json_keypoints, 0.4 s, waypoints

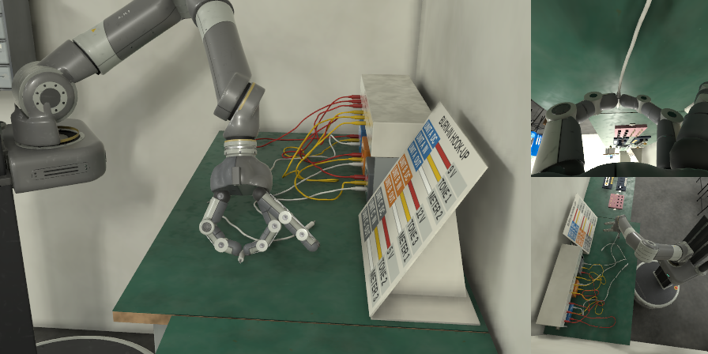R 303 -484 39, -16 -38 -91, 84 -53 7, 2, tips 0 -15 158, 30 126 156, 0 10 161, -30 126 156. Base. Camera -120 -1391 560, 43 83 -35, 89 -46 0
{"arm": {"points": [323.1, -438.0, 148.4, 294.1, -478.1, 38.6, 312.6, -489.8, 40.2], "thumb": [0.0, -15.0, 158.3], "index": [30.3, 126.0, 155.7], "middle": [0.0, 10.3, 160.6], "ring": [-30.3, 126.0, 155.6]}, "base": [0.0, 0.0, 0.000]}

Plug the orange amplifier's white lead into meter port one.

{"arm": {"points": [387.0, -308.7, 192.2, 369.5, -354.4, 82.2, 388.5, -360.5, 83.5], "thumb": [0.0, -6.9, 153.3], "index": [30.3, 126.4, 155.4], "middle": [0.0, -2.6, 152.6], "ring": [-30.3, 126.1, 155.5]}, "base": [0.2, 0.0, 0.000]}
